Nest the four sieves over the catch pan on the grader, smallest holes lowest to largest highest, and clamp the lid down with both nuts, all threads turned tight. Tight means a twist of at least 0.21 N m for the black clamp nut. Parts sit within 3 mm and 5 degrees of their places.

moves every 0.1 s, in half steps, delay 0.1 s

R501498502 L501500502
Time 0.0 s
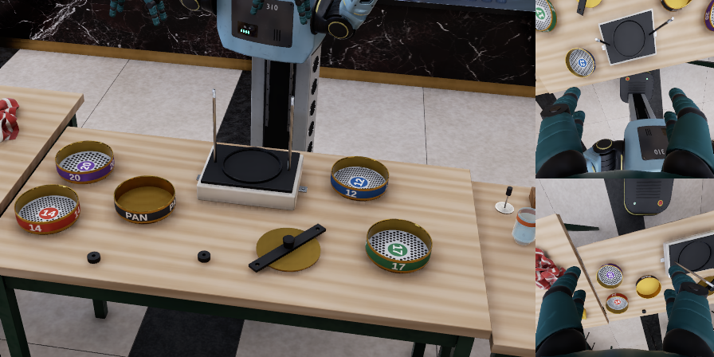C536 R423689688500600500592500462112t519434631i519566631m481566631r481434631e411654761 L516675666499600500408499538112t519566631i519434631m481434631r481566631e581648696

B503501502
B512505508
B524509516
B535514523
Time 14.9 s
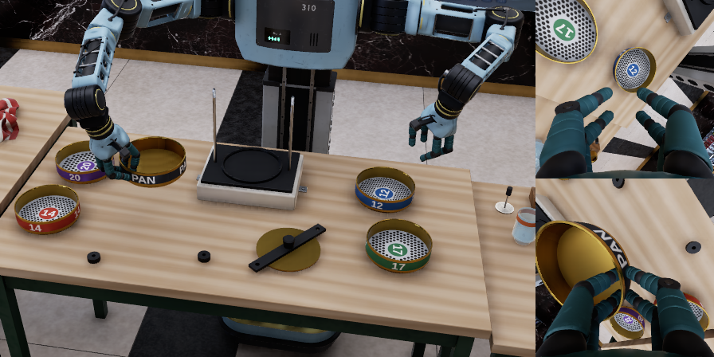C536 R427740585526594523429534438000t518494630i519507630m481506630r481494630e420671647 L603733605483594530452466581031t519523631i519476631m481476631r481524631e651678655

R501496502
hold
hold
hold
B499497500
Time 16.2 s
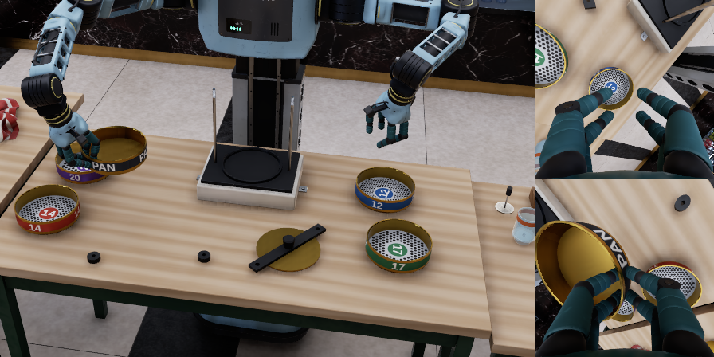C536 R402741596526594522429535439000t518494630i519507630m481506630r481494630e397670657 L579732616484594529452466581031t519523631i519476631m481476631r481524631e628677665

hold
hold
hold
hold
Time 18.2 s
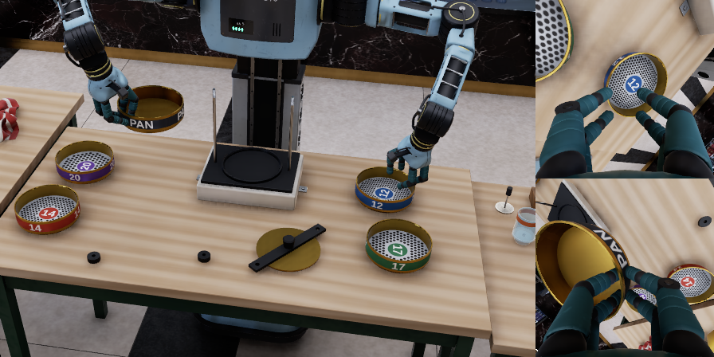C536 R427714605525594522429533438000t518494630i519507630m481507630r481494630e392657666 L596762613482594531452465580031t519523631i519476631m481476631r481524631e626679664

R624448553t501526483i499462471m499463471r499539463 L515538500
R626450554
R626454554e529464488
R628456554
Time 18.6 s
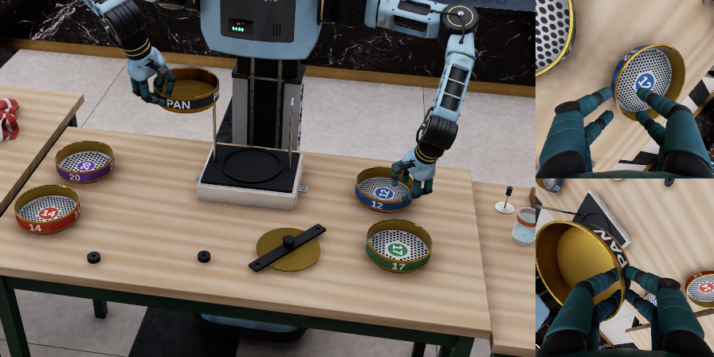C536 R448706613525594522429533438000t519494630i519507630m481507630r481494630e394651667 L599769613483594530452465581031t519523631i519476631m481476631r481524631e626680661

R628462554
R630468555
R626484554 L499498502
R618502552e553474470
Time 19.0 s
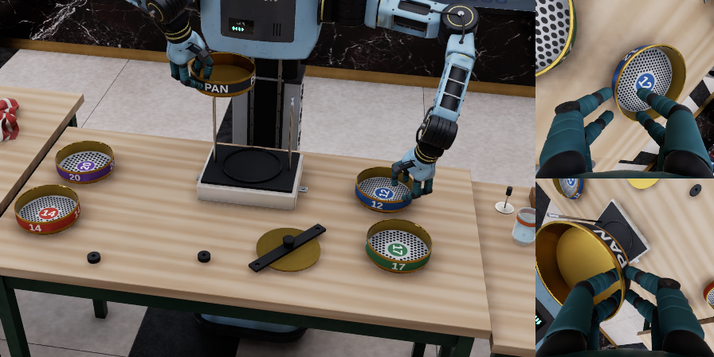C536 R467700621525594522429533438000t519494630i519507630m481507630r481494630e400645664 L599769613483594530452466581031t519523631i519476631m481476631r481524631e626680661

R592534542
R560566528
R531600515
R510624507
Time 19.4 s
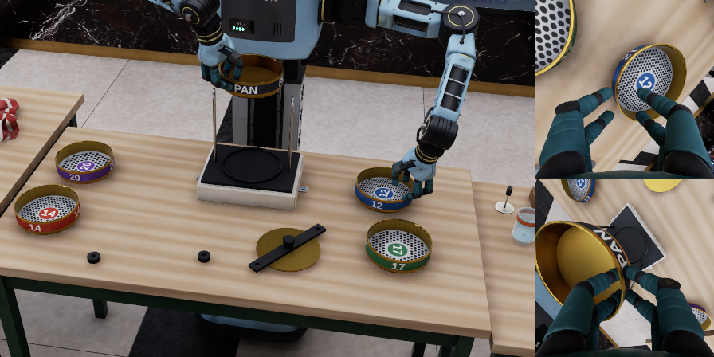C536 R485706628525594522429534438000t519494630i519507630m481507630r481494630e408642659 L599769613483594530452466581031t519523631i519476631m481476631r481524631e626680661

R501636502e510546465
R499640504499500498500
R499642504
R499642504
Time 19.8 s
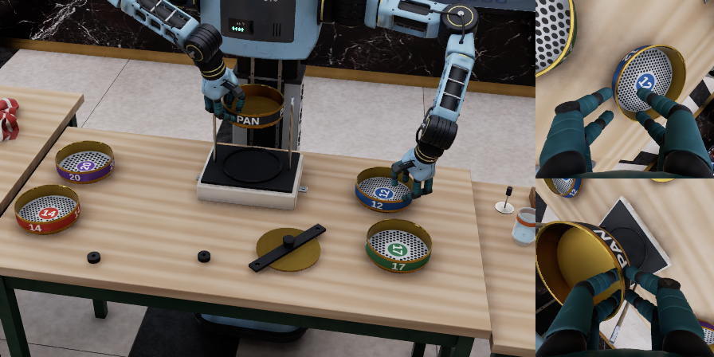C536 R486729628526594522429534439000t519494630i519507630m481507630r481494630e410649653 L599769613483594530452466581031t519523631i519476631m481476631r481524631e626680661

R499642504
R497636503e527564464
R497614503e525554472
R499586504e521544479
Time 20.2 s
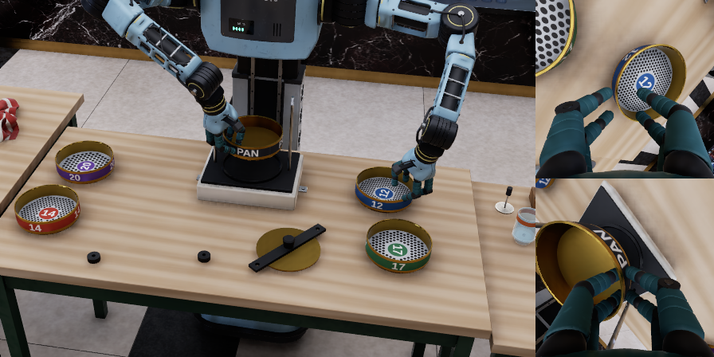C536 R486752628526594522429534438000t519494630i519507630m481507630r481494630e413660647 L599769613483594530452466581031t519523631i519476631m481476631r481524631e626680661

R499550504
hold
R498506501
R498500501
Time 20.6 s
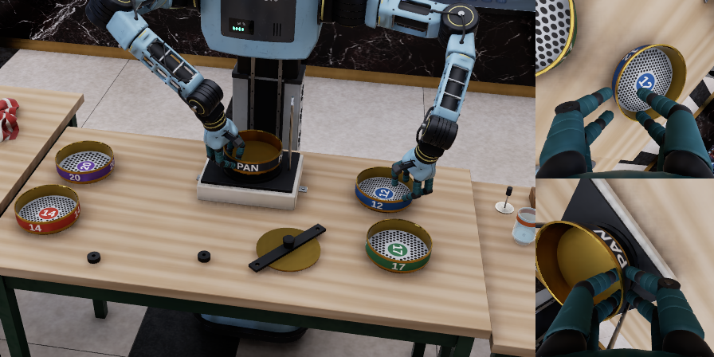C536 R486761628526594522429534438000t519494630i519507630m481507630r481494630e415665645 L599769613483594530452466581031t519523631i519476631m481476631r481524631e626680661

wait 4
L498498501
R498498501
Ri499463471m499463470r499540462
hold
hold
R498506501
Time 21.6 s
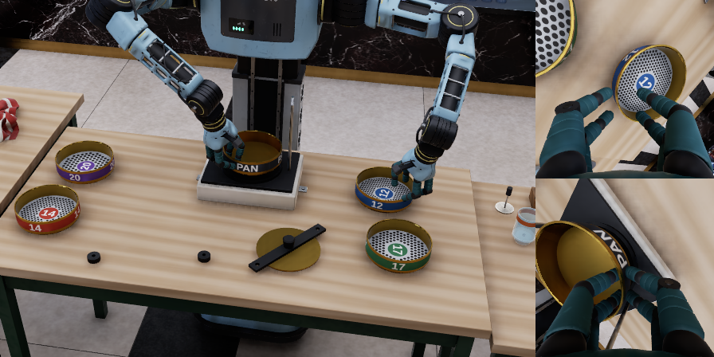C536 R486761628526594522429534438000t519494630i519507630m481507630r481494630e415665645 L599769613483594530452466581031t519523631i519476631m481476631r481524631e625680661

R496514501500500500500
R496518501
R498518501
R498518501
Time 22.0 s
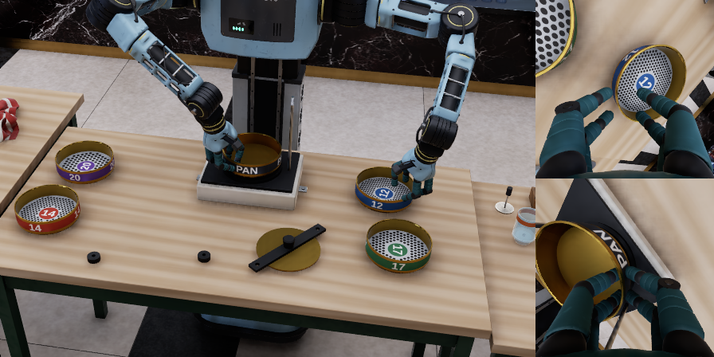C536 R485763628526594522429533438000t519494630i519507630m481507630r481494630e416667644 L599769613483594530452466581031t519523631i519476631m481476631r481524631e625680661

R499516502
hold
R498504501
R498500501
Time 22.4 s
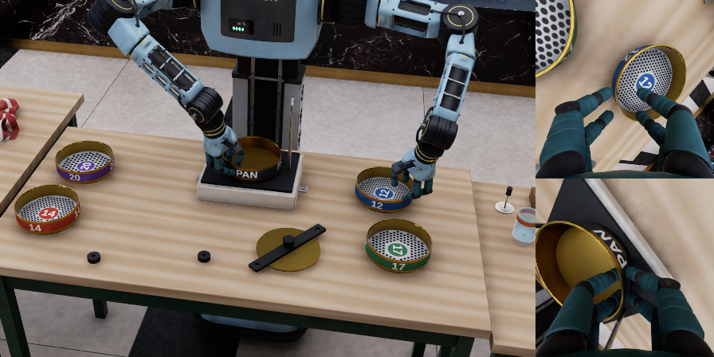C536 R485766628525594522429533438000t519494630i519507630m481507630r481494630e416669644 L599769613483594530452466581031t519523631i519476631m481476631r481524631e625680661

hold
hold
R499502502500500500500t500514493i499479488m499479488r499524484 L498508501t500495500i500506500m500506500r500494500
Rt500501500i500501500m500501500r500501500 L498518501498498499500
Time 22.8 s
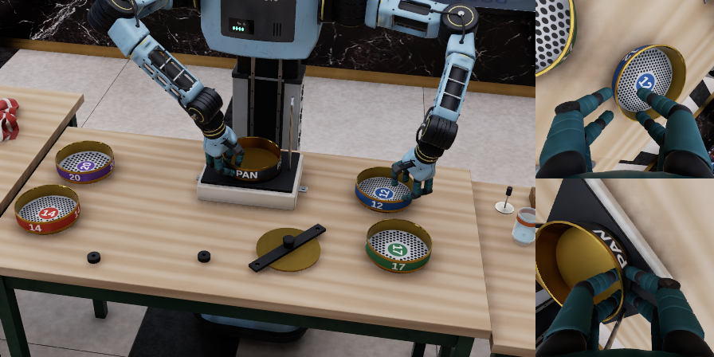C536 R485766628526594521429533438000t519494630i519507630m481507630r481494630e416669644 L599769613483594530452466581031t519523631i519476631m481476631r481524631e625680661

Rt500498500i500502500m500502500r500498500 L497530503t500494500i500506500m500506500r500494500
R497498503t500496500i500504500m500504500r500496500 L499538504t500495500i500506500m500506500r500494500
R497482503500494500500t500489499i500510500m500510500r500490499 L499542502t500495500i500506500m500506500r500494500
R498462501500488500500t500483499i500517500m500518500r500484499 L498542501499500502500t500495500i500506500m500506500r500494500
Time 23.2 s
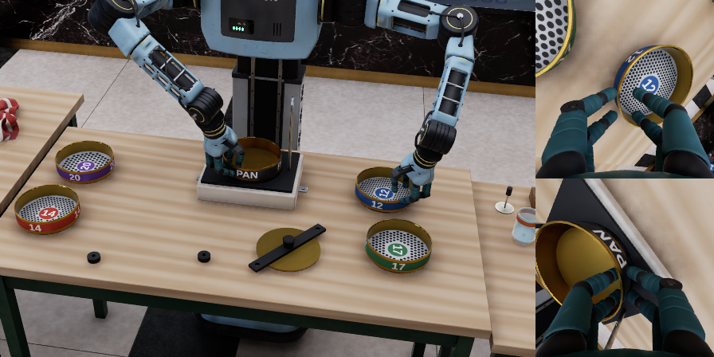C536 R485766628525594521429533438003t518491631i519510630m481509630r481490631e416669644 L598774613483594529451466581018t519517631i519483631m481483631r481517631e625681659

R496452501500484500500t500487500i500512501m500513501r500487500 L499536502t500495500i500506500m500506500r500494500
R488454499500482500500t500494501i500506501m500507501r500493501 L497528503t500495500i500506500m500506500r500494500
R471466493502474501500 L499516502t500494500i500506500m500506500r500494500
R452478486502466501500 Lt500494500i500501500m500504500r500494500
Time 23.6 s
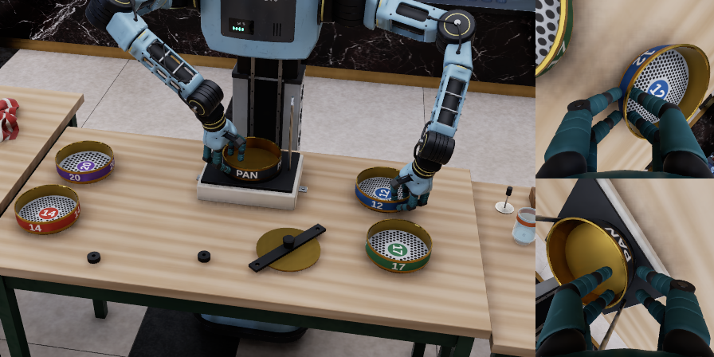C536 R485760627524594523434533433032t518476631i519523631m481523631r481477630e415666645 L598780613482594529452466580005t519511631i519490632m481490632r481510631e623682656

R437490479502458501500e481508509 Lt500498499i500503499m500503499r500497499
R430496475500454500500e483510508 Lt500488493i500519490m500518490r500481489
R426500474500452500500e485506508 Lt500478486i500534477m500533477r500467476
R422502473500452500500 Lt500472480i500541466m500540466r500459465
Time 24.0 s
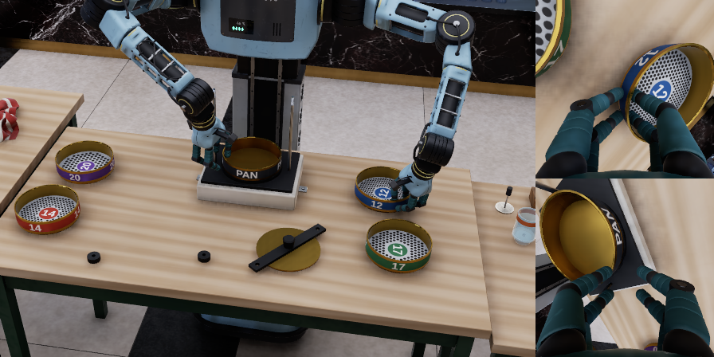C536 R477757625519594528447534422031t518476631i519523631m481524631r481476631e411666646 L598781613482594529452466581001t519509632i519491632m481492632r481509632e623683656

R420504474500452500500 Li500539467m500539467
R420504474500452500500 Li500538468m500538468
R418506474500452500500 Lt501473482m500538469
R420508474499452502500
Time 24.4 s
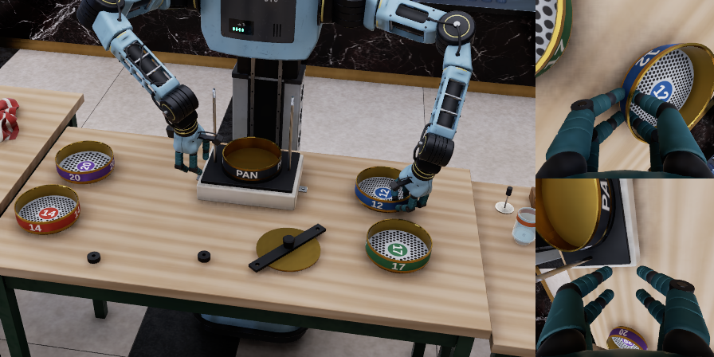C536 R462758619510594532474534409031t518476631i519523631m481524631r481476631e408668648 L599782613482594529451466581000t518507630i519494630m481494630r481507631e623683656

R418508474499454502500
R420508474499454502500 L498494501
R418508474499452502500e491522503 L498482501
R420508474499452502500e493518502 L499466502
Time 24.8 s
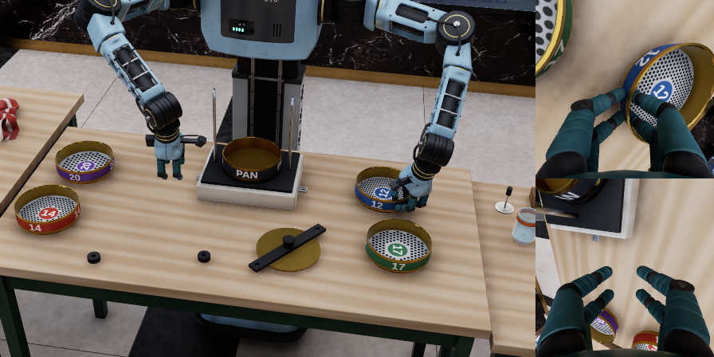C536 R449759615501594534500534406031t518476631i519523631m481524631r481476631e406670649 L598781613482594529451466581000t518507630i519494630m481494630r481507631e623683656

R418510474499452502500 L499450504
R420508474500452500500 L499440504
R419510476500452500500 L497442503
R420508474499452502500 L499452502
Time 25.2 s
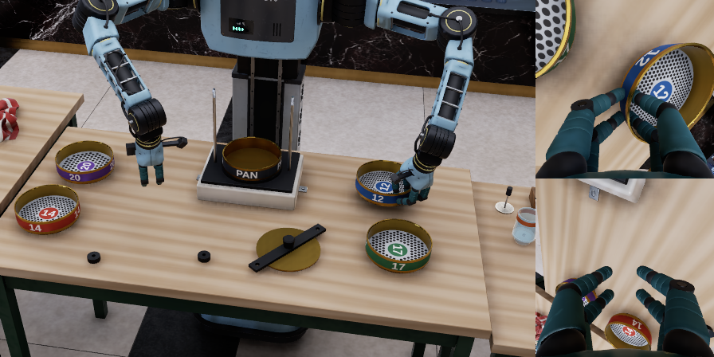C536 R435761610491594533526534410031t518476631i519523631m481524631r481476631e405673650 L598775613482594528451467581000t518507630i519494630m481494630r481507631e625681659

R418508474499452502500 L499468502
R418508474499452502500e487520509
R419510476499452502500e487520509 L499492502
R419510476499452502500e489514507
